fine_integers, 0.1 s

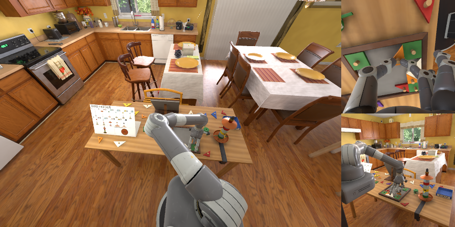R 540 5 65, -6 1 -100, -97 22 6, 8, tips 0 -17 176, 30 99 174, 0 15 179, -30 99 175. Base. Camera 18 165 994, 66 7 -75, 11 -99 0
53999,521,6538,19316,-24282,-734,814,0,-1670,17629,3034,9854,17434,0,1475,17869,-3034,9881,17452,0,0,0

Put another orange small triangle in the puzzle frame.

54021,540,5594,19426,-24215,-729,0,0,-1025,17403,3034,9834,17462,0,537,17539,-3034,9855,17452,1,1,-1
